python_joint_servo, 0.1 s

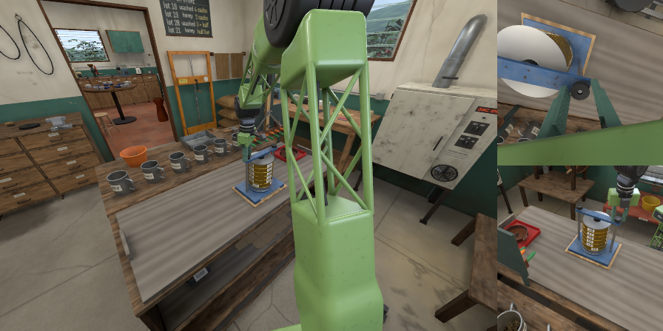R joints -5 21 107 0 51 -56, 740 59 251, 0 0 -100, -87 49 0, 37. Torso joints 619. Base. Head -10 33. Camera 28 179 681, 83 -15 -54, -18 -98 0
arm.servo_j([-0.086, 0.375, 1.873, 0.002, 0.896, -0.973])
arm.gripper.move(0.037)
torso.move(0.619)
base.move(0.000, 0.000, 0.000)
head.move(-0.176, 0.576)

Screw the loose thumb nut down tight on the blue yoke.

arm.servo_j([-0.086, 0.375, 1.873, 0.002, 0.896, -0.974])
arm.gripper.move(0.000)
